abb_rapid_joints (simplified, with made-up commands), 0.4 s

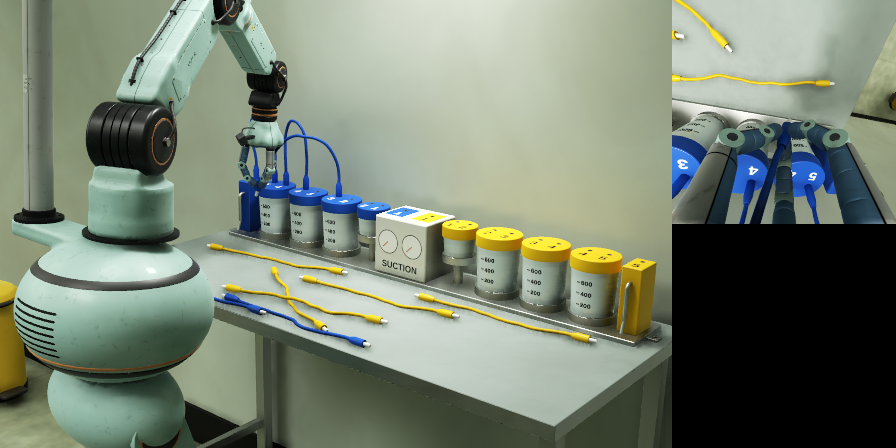R joints -23 44 80 3 53 -52, 531 249 175, -5 6 -100, 30 95 5, 8, tips 0 -10 144, 11 7 145, -11 7 145. Torso joints 315. Base. Camera -971 -1304 676, 72 63 -27, 66 -75 0
MoveAbsJ [-23.0,43.5,80.0,3.3,53.3,-51.7], v10, fine, tool0;
g_MoveTo 7.8;
Set_thumb [0.0,-10.3,144.4];
Set_index [10.7,6.9,144.9];
Set_middle [-10.9,6.7,145.0];
Set_torso [315.1];
Set_base [0.0,0.0,0.0];

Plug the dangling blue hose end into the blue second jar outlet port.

MoveAbsJ [-21.1,44.6,72.0,-12.1,56.3,-49.4], v300, fine, tool0;
g_MoveTo 43.7;
Set_thumb [0.0,22.6,117.7];
Set_index [-29.2,-16.2,101.4];
Set_middle [29.7,-17.1,100.5];
Set_base [-0.2,-0.1,0.0];
